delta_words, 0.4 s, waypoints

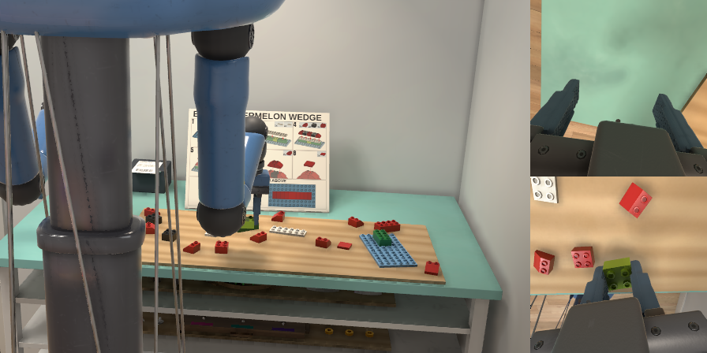R -18 670 1707, -1 100 0, 100 1 9, 30. L -499 654 1797, 0 100 0, 100 0 4, 94. Base. Camera 767, 1 31 95, 100 -4 0

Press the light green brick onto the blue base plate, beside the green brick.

R right 142 down 1 away 12 ccw 1 close 30 L right 0 B500500500
